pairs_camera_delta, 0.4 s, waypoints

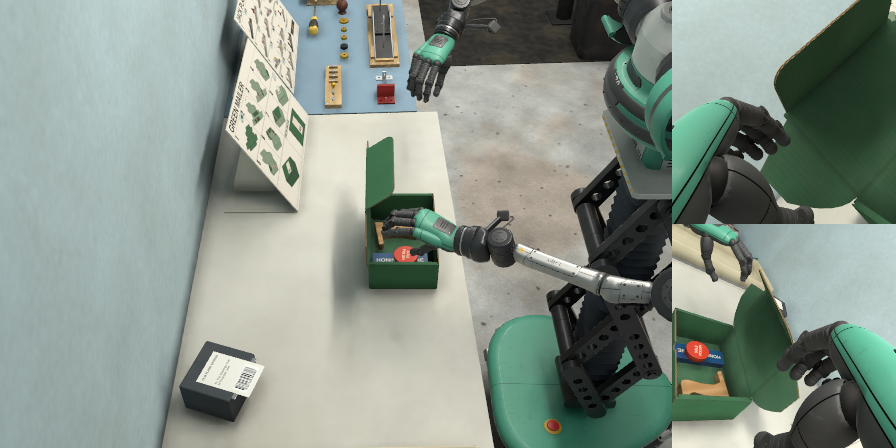R 224 -309 1751, -15 90 41, -51 29 -81, 58, tips 15 10 124, 21 83 126, 4 83 126, -12 84 121, -27 83 111. L 141 30 1533, -57 36 73, 66 74 15, 58, tips 15 -11 124, 21 -84 125, 4 -85 125, -12 -86 122, -28 -88 109. Base. Camera 2085, -4 -72 -69

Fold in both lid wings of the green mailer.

R: position x=+0 y=-1 z=-1 rotation rx=+0.3 ry=-0.3 rz=-0.2 grip=+1 index index_x=+0 index_y=+0 index_z=+0 middle middle_x=+0 middle_y=+0 middle_z=+0 ring ring_x=+0 ring_y=-1 ring_z=+0 little little_x=-1 little_y=+5 little_z=-2 | L: position x=-28 y=+27 z=-44 rotation rx=+6.8 ry=-4.6 rz=-0.8 grip=+3 thumb thumb_x=+0 thumb_y=+3 thumb_z=+0 index index_x=-1 index_y=-1 index_z=+0 middle middle_x=+1 middle_y=-1 middle_z=+0 ring ring_x=+0 ring_y=+0 ring_z=+0 little little_x=+0 little_y=+0 little_z=+0 | base forward=+0 left=+0 turn_left=+0.0
